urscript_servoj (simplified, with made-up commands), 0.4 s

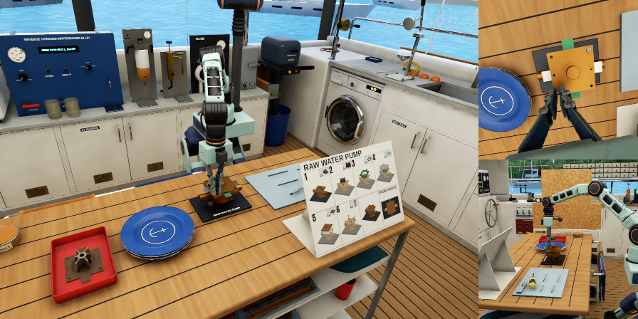R joints 35 46 15 65 -11 70 -26, 585 -282 112, 1 0 -100, -8 100 0, 8. Torso joints 238. Base. Camera 1389 -648 745, -75 43 -50, 47 88 5
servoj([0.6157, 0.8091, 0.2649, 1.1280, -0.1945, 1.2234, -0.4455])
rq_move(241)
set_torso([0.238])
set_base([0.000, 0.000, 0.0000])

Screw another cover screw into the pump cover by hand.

servoj([0.4943, 0.7980, 0.0424, 1.1405, -0.0305, 1.2028, 0.4529])
rq_move(254)
